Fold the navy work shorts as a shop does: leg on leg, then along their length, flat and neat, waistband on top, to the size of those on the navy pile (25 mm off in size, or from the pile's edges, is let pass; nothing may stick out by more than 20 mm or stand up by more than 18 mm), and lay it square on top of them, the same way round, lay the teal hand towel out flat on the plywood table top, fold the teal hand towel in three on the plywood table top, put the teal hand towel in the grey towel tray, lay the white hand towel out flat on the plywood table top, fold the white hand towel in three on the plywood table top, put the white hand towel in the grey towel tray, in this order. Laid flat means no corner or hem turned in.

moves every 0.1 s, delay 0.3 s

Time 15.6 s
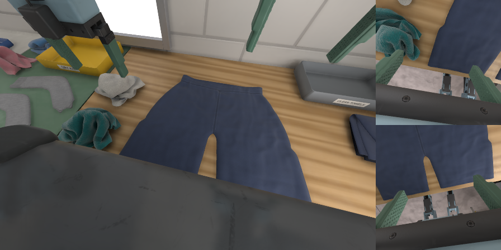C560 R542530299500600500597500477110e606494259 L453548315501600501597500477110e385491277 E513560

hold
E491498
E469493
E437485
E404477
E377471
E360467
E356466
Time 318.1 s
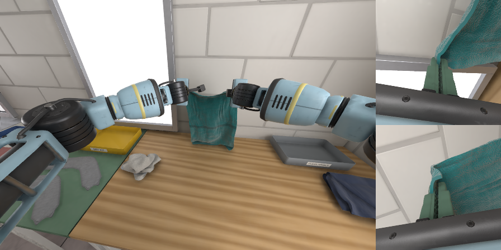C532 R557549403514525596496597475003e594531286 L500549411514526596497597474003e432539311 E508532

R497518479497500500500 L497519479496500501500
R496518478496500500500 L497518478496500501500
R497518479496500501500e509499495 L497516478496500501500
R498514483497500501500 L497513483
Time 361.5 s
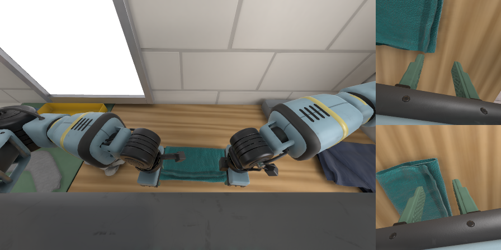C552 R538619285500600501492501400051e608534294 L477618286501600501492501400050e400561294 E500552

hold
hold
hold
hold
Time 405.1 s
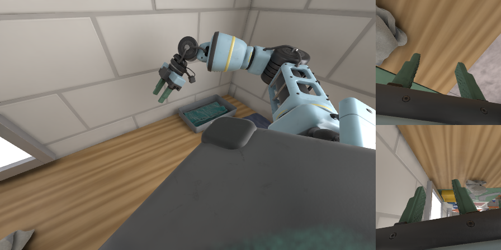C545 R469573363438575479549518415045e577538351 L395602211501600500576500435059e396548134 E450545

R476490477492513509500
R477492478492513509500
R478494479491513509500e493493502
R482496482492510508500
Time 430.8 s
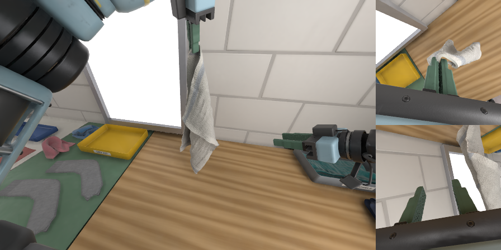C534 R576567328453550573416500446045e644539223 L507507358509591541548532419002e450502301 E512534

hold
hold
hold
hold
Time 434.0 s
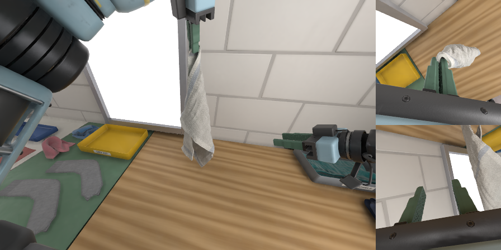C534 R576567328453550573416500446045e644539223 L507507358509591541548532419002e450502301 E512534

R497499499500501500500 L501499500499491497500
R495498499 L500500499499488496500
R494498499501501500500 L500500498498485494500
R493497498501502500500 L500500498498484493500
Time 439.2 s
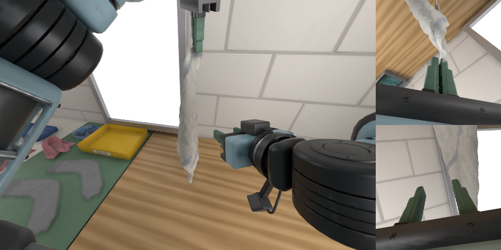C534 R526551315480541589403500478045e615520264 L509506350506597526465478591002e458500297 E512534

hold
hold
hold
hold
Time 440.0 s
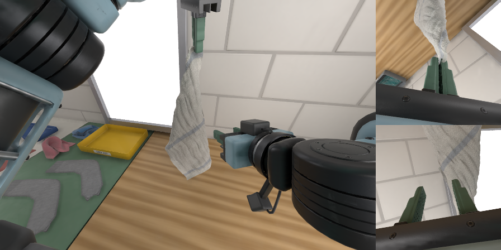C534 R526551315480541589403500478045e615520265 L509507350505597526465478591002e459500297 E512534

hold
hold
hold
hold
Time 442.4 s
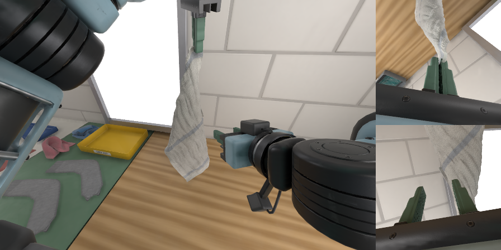C534 R526551315480541589403500478045e615520265 L509507350505597526465478591002e459500297 E512534

hold
hold
hold
hold
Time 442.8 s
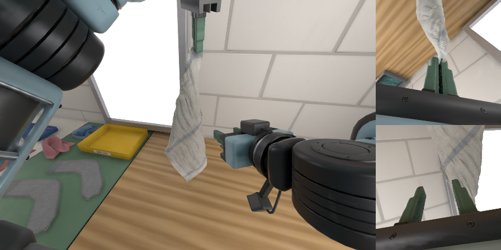C534 R526551315480541589403500478045e615520265 L509507350505597526465478591002e459500297 E512534

hold
hold
hold
hold
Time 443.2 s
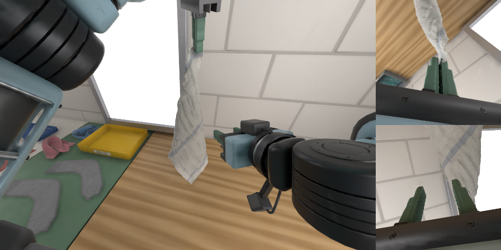C534 R526551315480541589403500478045e615520265 L509507350505597526465478591002e459500297 E512534

hold
hold
hold
hold
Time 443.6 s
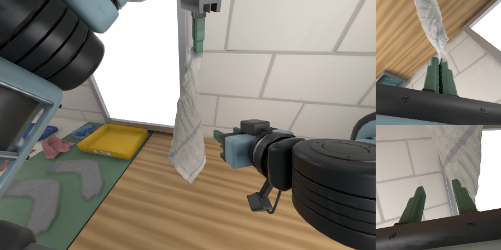C534 R526551315480541589403500478045e615520265 L509507350505597526465478591002e459500297 E512534

hold
hold
hold
hold
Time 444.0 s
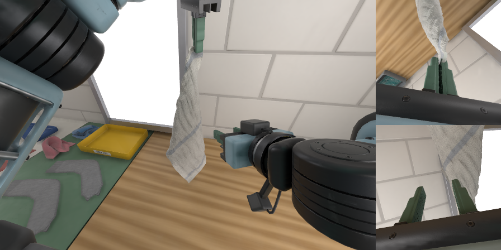C534 R526551315480541589403500478045e615520265 L509507350505597526465478591002e459500297 E512534

hold
hold
hold
hold
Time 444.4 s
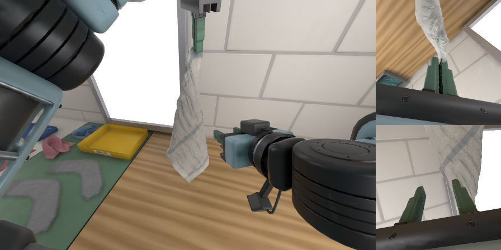C534 R526551315480541589403500478045e615520265 L509507350505597526465478591002e459500297 E512534

hold
hold
hold
hold
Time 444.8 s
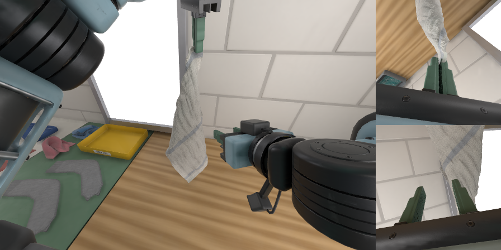C534 R526551315480541589403500478045e615520265 L509507350505597526465478591002e459500297 E512534

hold
hold
hold
hold
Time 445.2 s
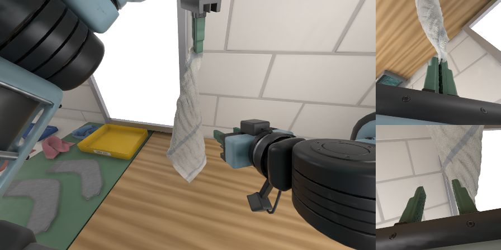C534 R526551315480541589403500478045e615520265 L509507350505597526465478591002e459500297 E512534

hold
hold
hold
hold
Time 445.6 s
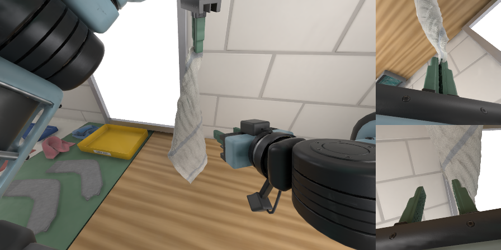C534 R526551315480541589403500478045e615520265 L509507350505597526465478591002e459500297 E512534

hold
hold
hold
hold
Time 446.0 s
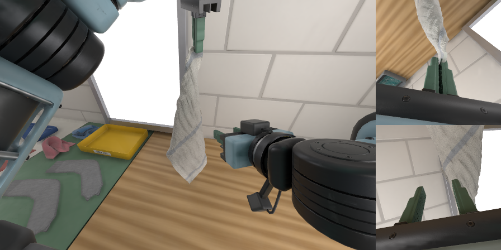C534 R526551315480541589403500478045e615520265 L509507350505597526465478591002e459500297 E512534

hold
hold
hold
hold
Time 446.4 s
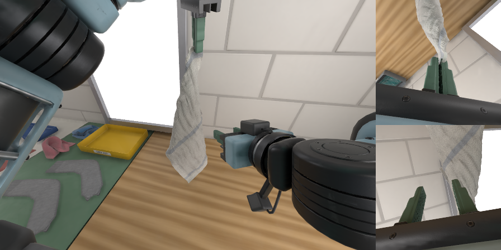C534 R526551315480541589403500478045e615520265 L509507350505597526465478591002e459500297 E512534

hold
hold
hold
hold
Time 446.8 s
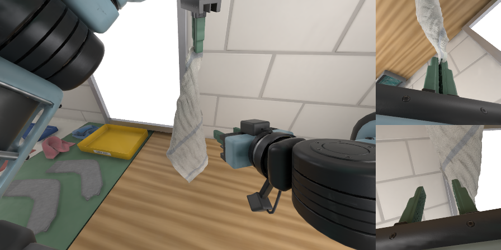C534 R526551315480541589403500478045e615520265 L509507350505597526465478591002e459500297 E512534

hold
hold
hold
hold
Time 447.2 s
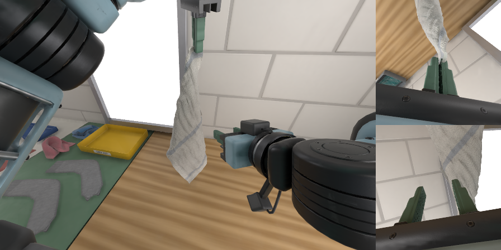C534 R526551315480541589403500478045e615520265 L509507350505597526465478591002e459500297 E512534

hold
hold
hold
hold
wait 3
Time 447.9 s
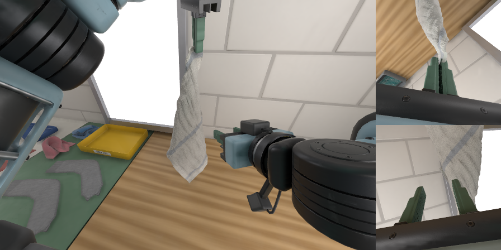C534 R526551315480541589403500478045e615520265 L509507350505597526465478591002e459500297 E512534

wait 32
R503500507500496500500e509502493
R505501514500492500500
R507502520500488500500
R508502524500485500500
R508501527501483500500e521514482
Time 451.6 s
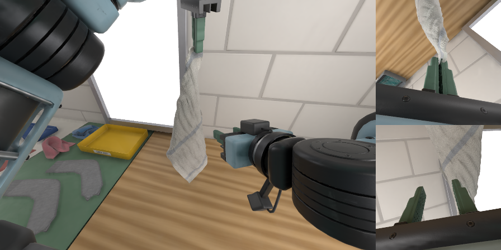C534 R527551317478541589403500476045e616521264 L509507350505597526465478591002e459500297 E512534

R506501526501483500500e516509485
R504502524500483501500e509505490
R503501524500484501500e504499494
R503503522500484500500e500493497
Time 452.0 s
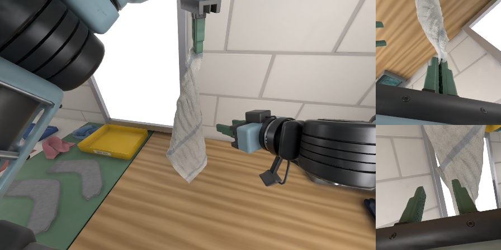C534 R529552325463541583409500459045e625527257 L509507350505597526465478591002e458500297 E512534

R502502520501485500500e496486500
R501501518501487500500e494488503
R501499514501489501500e495495505
R501500513501491500500
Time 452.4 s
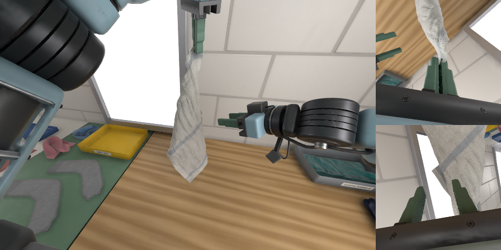C534 R531553337442541570423500436045e627527254 L510507350505596526465478591002e458500298 E512534

R500502513500491500500
R498502516500488500500
R497503518501484500500
R495503520501483501500
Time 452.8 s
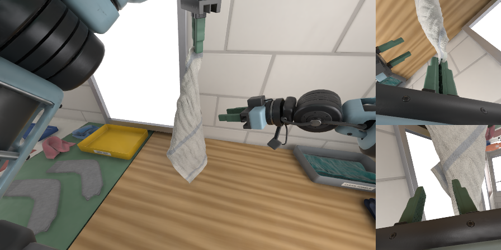C534 R532553344431539561434500425045e625526256 L510507350505597526465478591002e459500298 E512534

R493503520501483501500
R491503520501483501500
R490503520501484501500
R492503516501487500500
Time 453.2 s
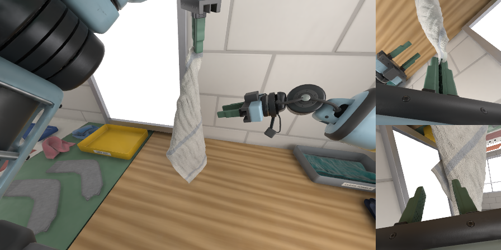C534 R531554352420539545451500413045e621543265 L509507350505597526465478591002e458500297 E512534

R494502510501492500500
R497501505500496500500
hold
hold
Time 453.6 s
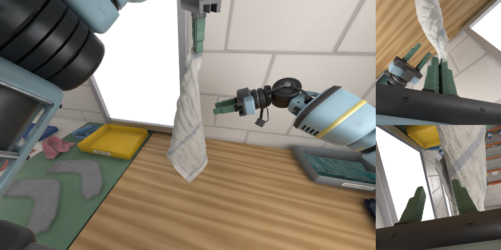C534 R527555359411538525473500404045e608550276 L509507350505597526465478591002e459500297 E512534

hold
hold
hold
hold
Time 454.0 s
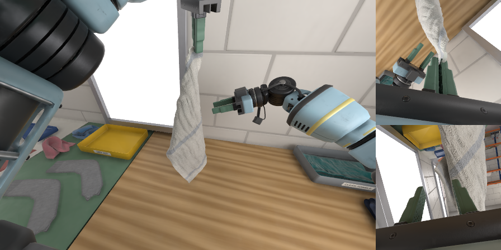C534 R526556361410538522476500403045e605550278 L509507350505597526465478591002e459500297 E512534

hold
hold
hold
hold
R496502503
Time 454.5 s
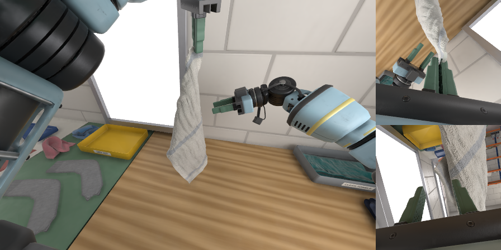C534 R526556361410538522476500403045e605550278 L509507350505597526465478591002e459500297 E512534

R492504506
R486506508
R483507509
R481508508
R481508507
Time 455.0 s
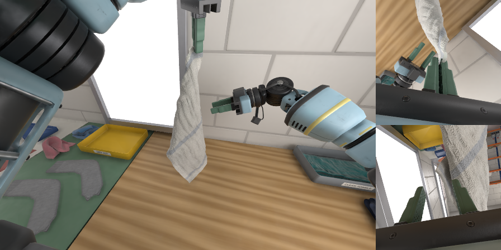C534 R525556362410538522476500403045e603550279 L509507350505597526465478591002e458500297 E512534

R481508506
R481508505
R485506504
R489504503
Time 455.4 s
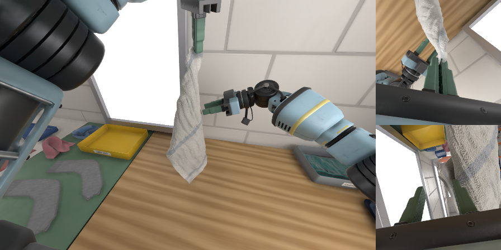C534 R517560365410538522476500403045e596551283 L509507350505597526465478591002e459500297 E512534

hold
R499501500
hold
hold
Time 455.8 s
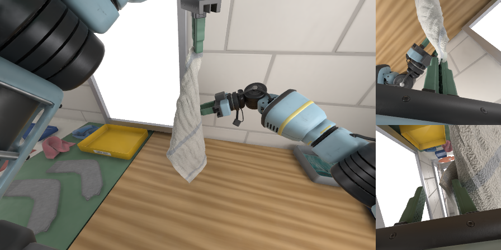C534 R511562367410538522476500403045e591552285 L509507350505597526465478591002e459500297 E512534

hold
hold
hold
R500500499500500500493
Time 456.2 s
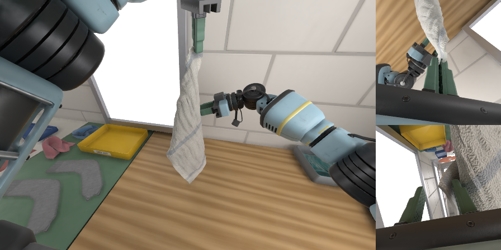C534 R510563367410538522476500403045e591552285 L509507350505597526465478591002e458500297 E512534

R500500499500500500482
R499501499
R499500498500500500487
R499500497
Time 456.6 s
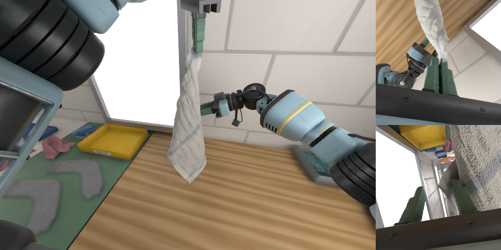C534 R510563367410538522476500403045e591552285 L509507350505597526465478591002e459500297 E512534

R500500497500501500492
R500500498
R500500498500500500497
hold
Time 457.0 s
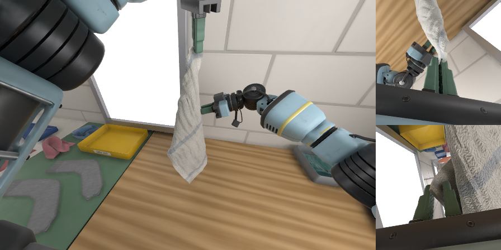C534 R510563366410538522476500403016e592553285 L509507350505597526465478591002e459500297 E512534

R499500500500500500505
R499500500500500500495
R500500499
hold
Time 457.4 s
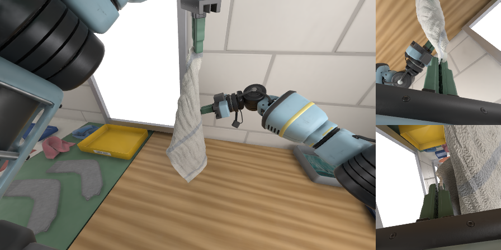C534 R510563365410538523475500403003e593553284 L509507350505597526465478591002e459500297 E512534

hold
hold
hold
hold
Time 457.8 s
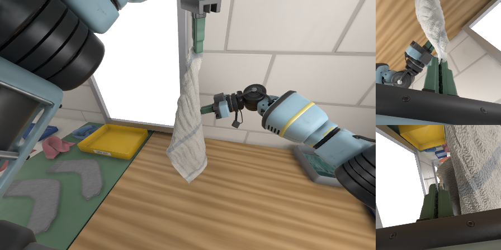C534 R510563365410538523475500403003e593553284 L509507350505597526465478591002e459500297 E512534

hold
hold
hold
hold
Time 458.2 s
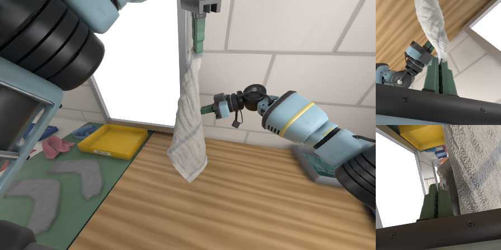C534 R510563365410538523475500403003e593553284 L509507350505597526465478591002e459500297 E512534

hold
hold
hold
hold
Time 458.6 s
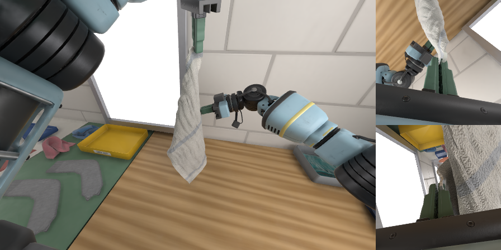C534 R509563365410538523475500403003e593553284 L509507350505597526465478591002e459500297 E512534

hold
hold
hold
hold
L500500500500500500500
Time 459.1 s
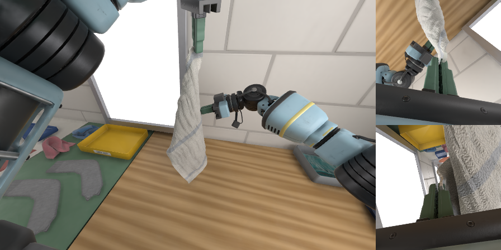C534 R509563365410538523475500403003e593553284 L509507350505597526465478591002e459500297 E512534

R502499500501500499500 L499499500501504501500
R506499499502501498500 L497499501502508502500e493497500
R509499499502503496500e511490496 L496499502504511503500
R512498499503503495500 L496499503505514504500
R512497499504503494500 L496499503505516505500e489498501
R513498500504503494500 L496499504505517505500e489498501
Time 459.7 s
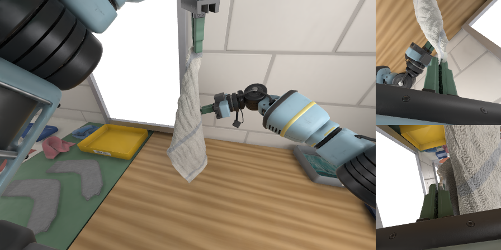C534 R510562365411538523475501403003e594552284 L509507350505596526469477592002e457500297 E512534

R512497500503503494500 L497499504505516505500e490499501
R512497500503503494500 L497500504505516505500
R512497500504503494500 L497500504505517505500
R513497501504504494500 L496500504505517505500
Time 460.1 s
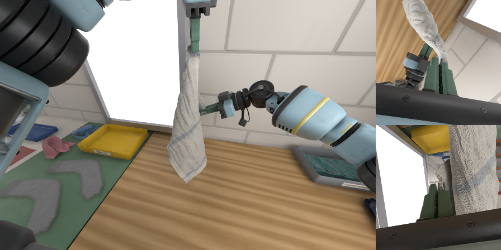C534 R516561365415544530471509405003e600548281 L507506352506594533494468594002e452499298 E512534

R512497501504503494500 L497499504505516505500
R512496501504503494500 L497499505505515506500
R512497501503503494500 L497500505505515507500
R512495501503504494500 L497501506506515507500
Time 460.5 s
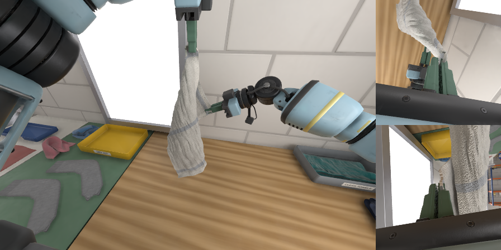C534 R520561365420549535468515406003e604543279 L506506353507592537516462591002e448500299 E512534

R512495501504503494500 L497501506506515507500
R512495502504503495500 L497501506505516507500
R512496502504503495500 L497501507505515507500
R512495502504504494500 L498502507506515507500
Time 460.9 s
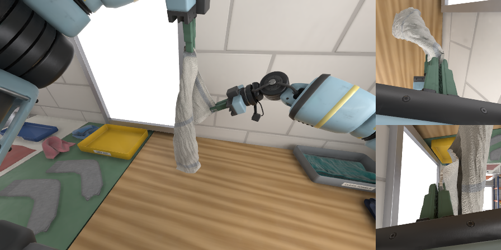C534 R526559365427554542465524409003e606539277 L505506356508590544542457580002e445500300 E512534

R512494502504504494500 L499503507506515507500e491501501
R512494502503503494500 L498502507506515507500
R512495502503503494500 L498501507506515508500
R512495502504503494500 L498502507506514509500
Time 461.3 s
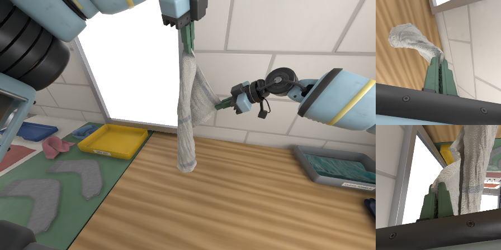C534 R531557366434557549463532413003e609535274 L504507359510587549563457564002e441502301 E512534

R512494503504503494500 L498503507506514509500
R511493503504503494500 L498503507506514509500
R511494503504503494500 L498503508506514510500
R511494502504503494500 L499503508506514509500
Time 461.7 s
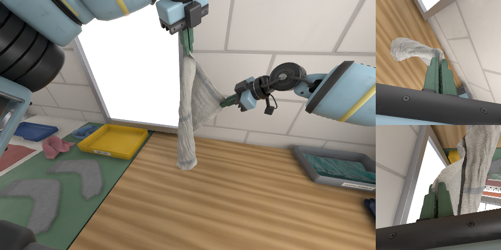C534 R536554367442560554462539416003e610531272 L503508362511583554580460545002e438503302 E512534

R511493503503504494500 L500503508506513509500
R511492503504504494500 L500504508507514509500
R510493503504503495500e500489496 L500504508507514509500
R510493503504503495500e500488495 L500504508506514509500
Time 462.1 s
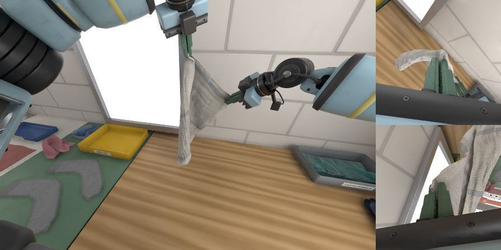C534 R541552368449562560463547420003e611527270 L502509365511580559592469524002e436504303 E512534

R510492503504503494500 L500503509506513510500
R511492503504503494500 L500503509506512511500
R511493504503503494500 L501505508507512511500
R511493504503504494500 L501505509507512511500
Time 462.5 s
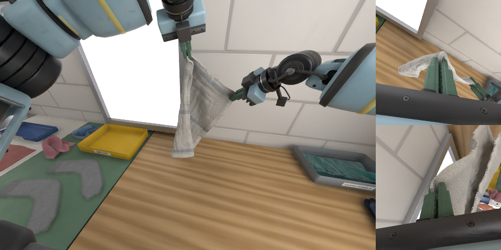C534 R546548370457562566463554425003e611522268 L502511368514575564598481502002e433506304 E512534

R509491504504504494500 L500505509506512511500
R508492503504503494500 L500504509506511511500
R505495502 L501503505504507507500
R502498501
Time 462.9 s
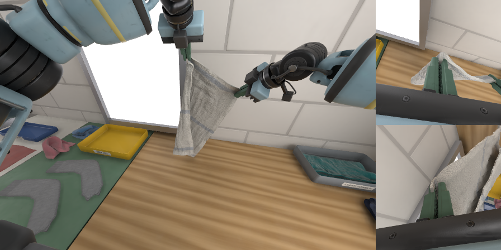C534 R550545371466562571465561429003e610518267 L502513372514571569599498483002e432508305 E512534

L500499500
hold
hold
hold
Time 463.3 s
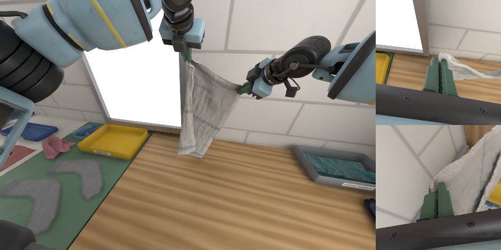C534 R553543372471561573466565432003e610516266 L503514375514568572596509473002e432509306 E512534

hold
hold
hold
R504496502502501497500 L500502504503505505500
